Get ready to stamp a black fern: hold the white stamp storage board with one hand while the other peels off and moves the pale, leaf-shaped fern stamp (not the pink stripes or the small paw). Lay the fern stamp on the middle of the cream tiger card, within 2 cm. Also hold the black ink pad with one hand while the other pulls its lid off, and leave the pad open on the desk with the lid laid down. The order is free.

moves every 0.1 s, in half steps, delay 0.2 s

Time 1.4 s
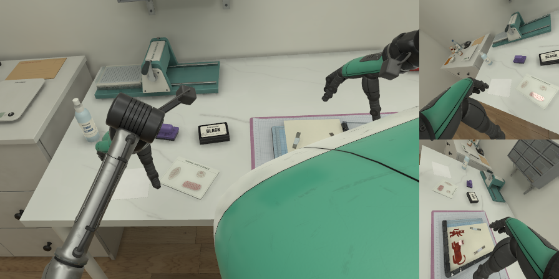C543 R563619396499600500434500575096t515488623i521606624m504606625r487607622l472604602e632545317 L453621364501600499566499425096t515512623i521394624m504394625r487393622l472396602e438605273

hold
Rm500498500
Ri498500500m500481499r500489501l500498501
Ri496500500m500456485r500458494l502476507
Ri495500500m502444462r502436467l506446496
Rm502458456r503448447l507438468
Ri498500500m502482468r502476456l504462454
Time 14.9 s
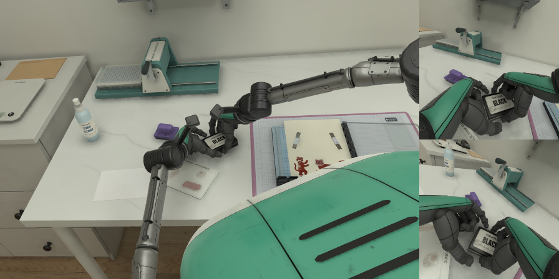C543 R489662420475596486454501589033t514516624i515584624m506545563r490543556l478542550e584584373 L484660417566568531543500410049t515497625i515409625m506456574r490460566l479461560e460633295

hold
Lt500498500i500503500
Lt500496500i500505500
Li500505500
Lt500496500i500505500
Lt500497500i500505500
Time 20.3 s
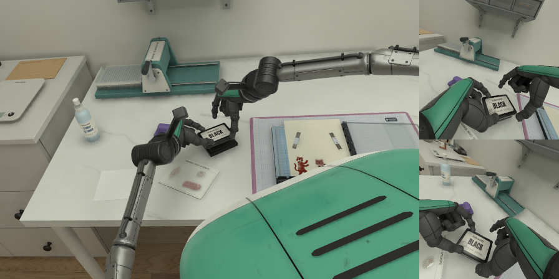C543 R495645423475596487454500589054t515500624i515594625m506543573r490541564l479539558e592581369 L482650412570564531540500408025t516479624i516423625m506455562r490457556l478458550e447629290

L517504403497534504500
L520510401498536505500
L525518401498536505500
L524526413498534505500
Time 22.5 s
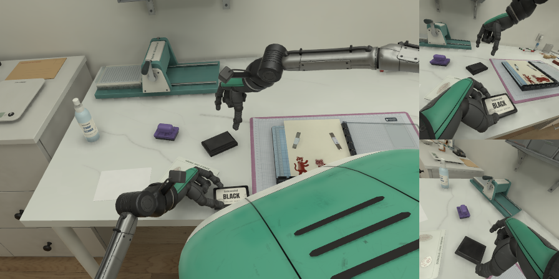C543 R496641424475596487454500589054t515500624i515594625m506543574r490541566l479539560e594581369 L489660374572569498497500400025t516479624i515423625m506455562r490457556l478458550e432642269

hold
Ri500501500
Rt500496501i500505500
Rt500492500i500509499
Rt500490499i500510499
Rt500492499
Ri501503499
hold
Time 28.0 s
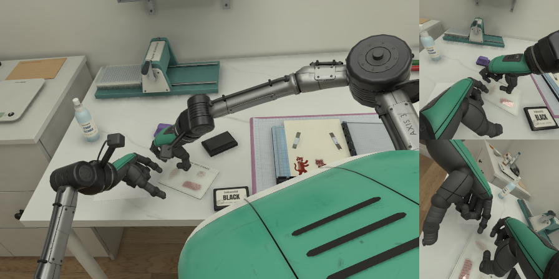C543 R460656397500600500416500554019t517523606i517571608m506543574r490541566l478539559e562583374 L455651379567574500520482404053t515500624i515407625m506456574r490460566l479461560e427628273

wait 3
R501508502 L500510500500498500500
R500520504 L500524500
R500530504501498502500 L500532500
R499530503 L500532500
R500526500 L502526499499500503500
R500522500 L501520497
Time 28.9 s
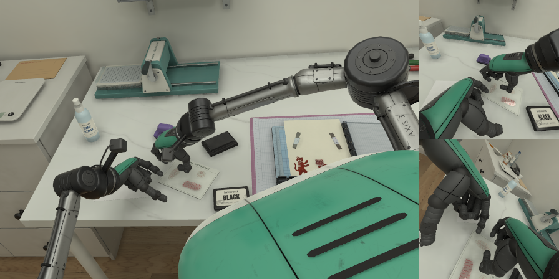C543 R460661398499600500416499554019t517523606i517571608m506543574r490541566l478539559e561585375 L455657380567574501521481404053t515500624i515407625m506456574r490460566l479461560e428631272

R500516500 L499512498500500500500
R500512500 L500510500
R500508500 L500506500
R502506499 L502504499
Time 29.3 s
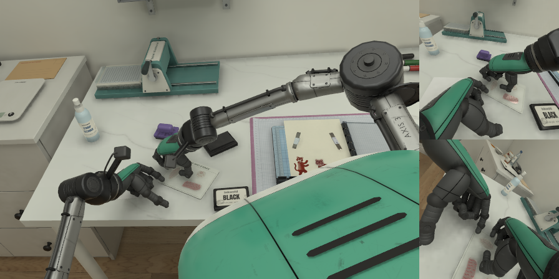C543 R460665398499600500416499554019t517523606i517571608m506543574r490541566l478539559e560586375 L455660379567575500521481404053t515500624i515407625m506456574r490460566l479461560e428632272

hold
R500500500
hold
hold
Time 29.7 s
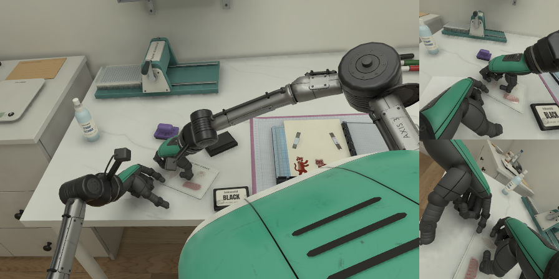C543 R460666398499600500416499554019t517523606i517571608m506543574r490541566l478539559e560587375 L455660379567575501521482404053t515500624i515406625m506456574r490460566l479461560e429632272

L500504500
L500506500
hold
Li499500500
L502506499
hold
Rt500503500i500497500 Li498500500
Rt500505500i500495500
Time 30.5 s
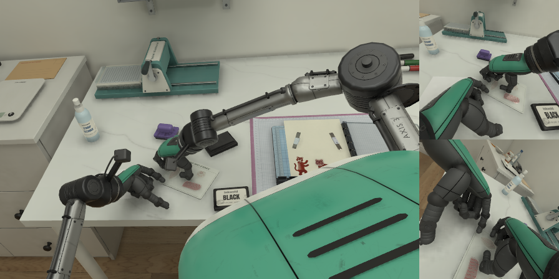C543 R460666398499600500416499554019t517523606i517571608m506543574r490541566l478539559e560587375 L455661379567575501521482404053t515500624i516407625m506456574r490460566l479461560e429633271

Ri500495500
Ri501495500
Ri501495500 Li498500500
Rt501501500i501495500
Rt501502500i500499499
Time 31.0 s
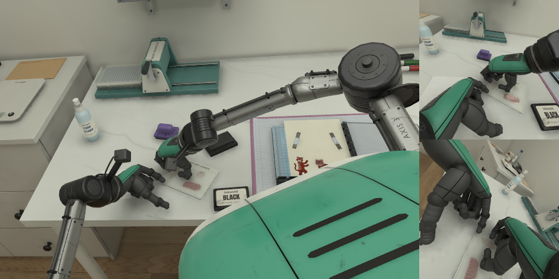C543 R460666398499600500416499554011t517528606i518565608m506543574r490541566l478539559e560587375 L455661380567575501521483404053t515500624i515407625m506456574r490460566l479461560e428633271

Rt501503500
Rt500504500
Rt500504500 Li498499500
hold
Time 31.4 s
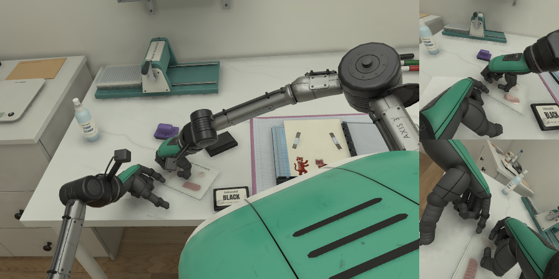C543 R460666398499600500416499554007t518532607i518564608m506543574r490541566l478539559e560587375 L455660379567575501521483404053t515500624i515407626m506456574r490460566l479461560e428633271

Rt500500499i500498499r500500499
R500502500t500502498i501495498m500501498r500500498l501500498 Li498499499
Rt500504497i501493497m500500497r500500497
R500502500m500500497r500500497l501500497
R500504500t500506498m500500497r500500497
Rm500500497r500500497l501500498 Li497499500
Rm500500497r500500497l500500498
Rm500500497r500500497l500500498
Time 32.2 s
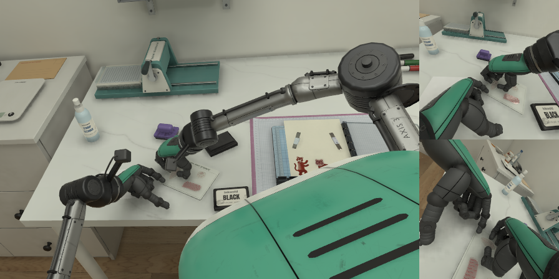C543 R460666398499600500416499554007t518531606i518564607m506543570r490540562l479540556e560587375 L455661379567575501521483404053t515500624i515407625m506456574r490460566l479461560e429633271

hold
Rm500500497r500501497l500501498 Li498499499
hold
Rm500500497r500501498l500501498
hold
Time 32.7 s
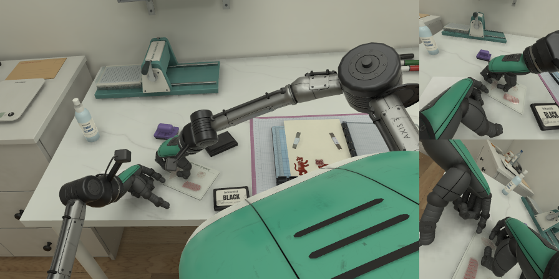C543 R460666398499600500416499554007t518531606i518564607m506544566r490541559l479540553e560587375 L455660379567575501521483404053t515500624i515407625m506456574r490460566l479461560e429633271

R500498500m500501498r500501498l500501499 Li498499500
R500494500
R500490500
R500486500
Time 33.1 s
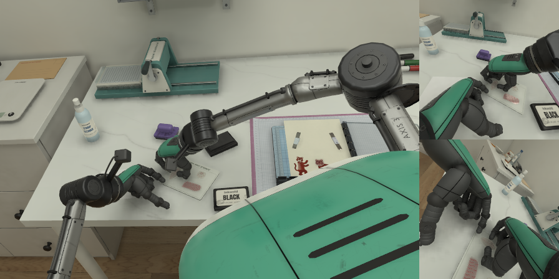C543 R460666398499600500416499554008t518531607i518564608m506544563r490542556l478542551e560587375 L455660380567574501521483404053t515500624i515407625m506456574r490460566l479461560e429633271

R500486500
R501484502
R511476503 L500500500
R525466504 L500494500
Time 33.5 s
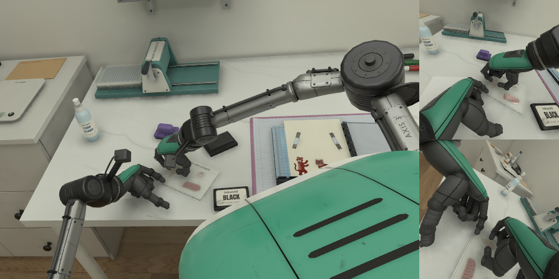C543 R460663398499600500416499554008t518531607i518564608m506544563r490542556l478542551e561586375 L455660379567574501521483404053t515500624i515407625m506456574r490460566l479461560e429633271

R552462507 L500484500i499499500
R578464509499500498500 L499474498
R596468512 L499468498i501501500e496480500
R606474514 L499466498i502501500
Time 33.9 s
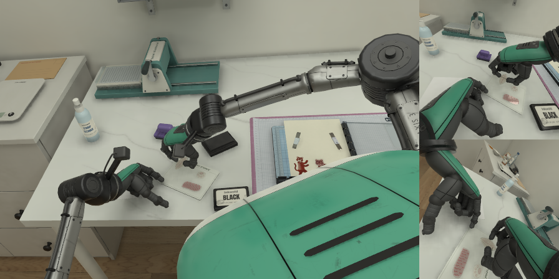C543 R470656399499600500416499554008t518531607i518564608m506544563r490542556l478542551e572583374 L455658379567574500521481404054t515500624i513406625m506456574r490460566l479461560e428631272

R612480515501502497500 L499468498
R612486515 L498470497i501500500
R611488513 L495468496
R613492513 L494468494
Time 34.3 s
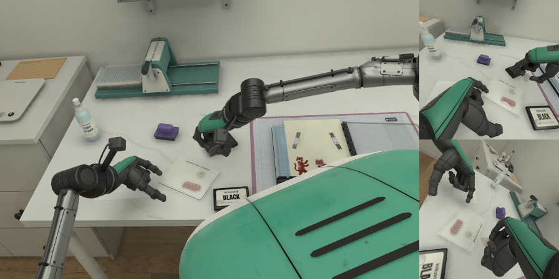C543 R493651402500600501416499555008t518531607i518564608m506544563r490542556l478542551e595587370 L454651379567575500521481404053t515500624i515407625m506456574r490460566l479461560e427628272

R614494514 L495468491
R614498514499502498500 L493468492
R614500514 L491470491
R614502514498500497500e558592440 L490472490
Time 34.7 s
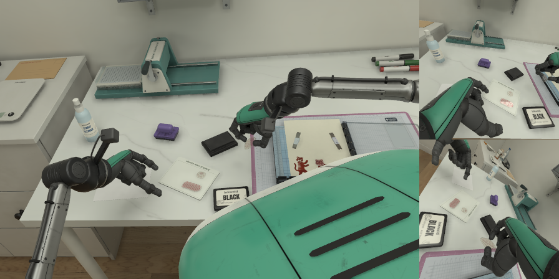C543 R516649405499600501416499555008t518531607i518564608m506544563r490542556l478542551e615603360 L453645378567575500521481404053t515500624i515407625m506456574r490460566l479461560e426625271

R614506514498500497500e545580438 L490472490
R612510515 L490470490
R602514514 L492474491
R587518513 L493478492
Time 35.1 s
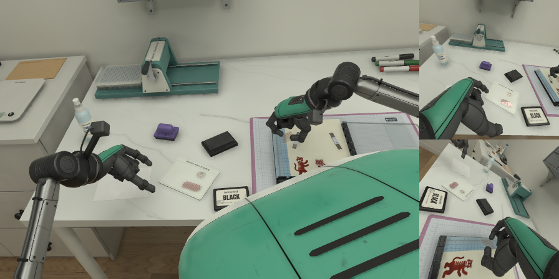C543 R541651408500600501417499555008t518531607i518564608m506544563r490542556l478542551e626621347 L451638375567575500521481404053t515500624i515407625m506456574r490460566l479461560e425623270

R565524509 L495482496
R542526506 L496486497
R522518502 L499492498
R507508501 L499496498
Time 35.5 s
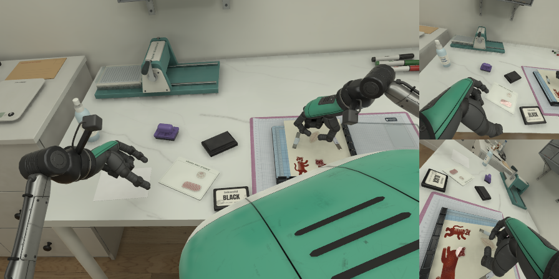C543 R553655409500600501417500555008t518531607i518564608m506544563r490542556l478542551e629629338 L450635375567575500521481404053t515500624i515407625m506456574r490460566l479461560e424621270

hold
hold
L500500500
hold
R500502500
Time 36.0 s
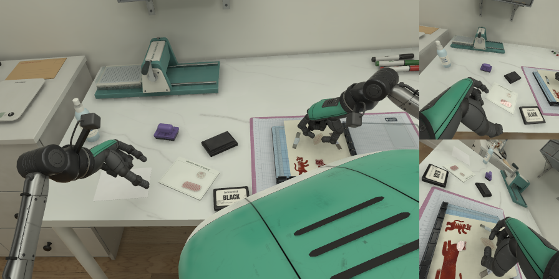C543 R554656409501600500417500555008t518531607i518564608m506544563r490542556l478542551e629630338 L450634374567575500521481404053t515500624i515407625m506456574r490460566l479461560e424621270

R500514500
R501524502498500501500
R502526503
R501522502
R500518500
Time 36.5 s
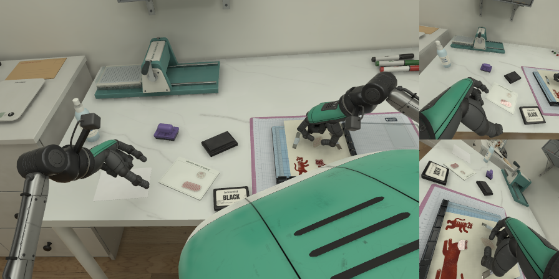C543 R554660410500600500417500555008t518531607i518564608m506544563r490542556l478542551e629630337 L450635374567575500521481404053t515500624i515407625m506456574r490460566l479461560e424621270

R500512500
R500508500
R500506500
hold
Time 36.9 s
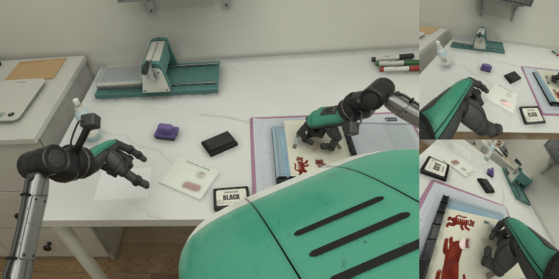C543 R554663410500600500417500555008t518531607i518564608m506544563r490542556l478542551e629631337 L450635374567575500521481404053t515500624i515407625m506456574r490460566l479461560e424621270

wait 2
Rt500503498i500497499
Rt500501500i500500501
Rt500499500i500501500
Rt500498500i500502500
Rt500497501i500503500
Rt500496500i500504500
Rt500493501i499508500m500499504r500500503l500499501
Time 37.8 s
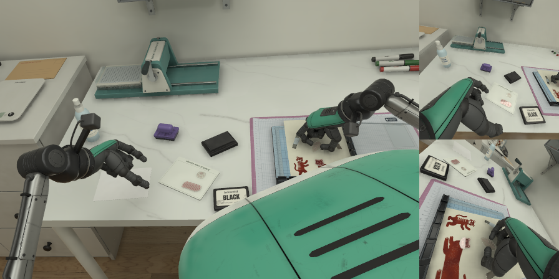C543 R554663410500600500417500555010t518530606i518564607m506544563r490542556l478542551e629631337 L450635374567575500521481404053t515500624i515407625m506456574r490460566l479461560e424621270

Rt499493501i498507500m500498507r500499504l501497503
Rt499494501i498506501m500499509r500498508l501498505
Rt499496500i499504501r500499506l500499503
Rm500501504l500500502
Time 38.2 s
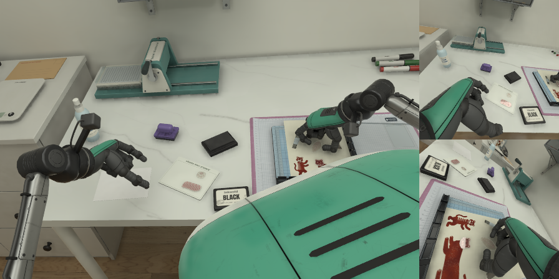C543 R554663410500600500417500555018t517524607i517571607m506543568r490541559l478539553e629631337 L450635374567575500521481404053t515500624i515407625m506456574r490460566l479461560e424621270

R500500500t500501499i500501500m500501503r500500503l500500504
Rt500505499i500497500m500500501r500500501l501500503
R500498500t501507498i501494499m500500497r500500498l501501499
R500494500t501507499i501494499
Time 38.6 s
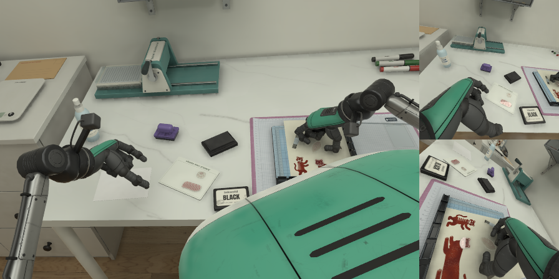C543 R554663410500600500417500555021t517522606i517573607m506544574r490540565l478539558e629631337 L450635374567575500521481404053t515500624i515407625m506456574r490460566l479461560e424621270

R500488500t501505499i501496499m500500497r500500497
R500474500t500496501i500503501m500500503r500500502l500500502
R500454500i499504502m500500504r500500502l500500502
R500436500
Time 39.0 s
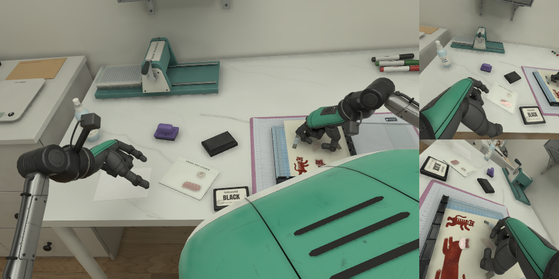C543 R554661410500600500417500555012t518529605i518567606m506543571r490540563l479540556e629631337 L450635374567575500521481404053t515500624i515407625m506456574r490460566l479461560e424621270

R500424500r500500502l500500502e497476520
R500424500
R500438500l500499501
R500458500500502500500
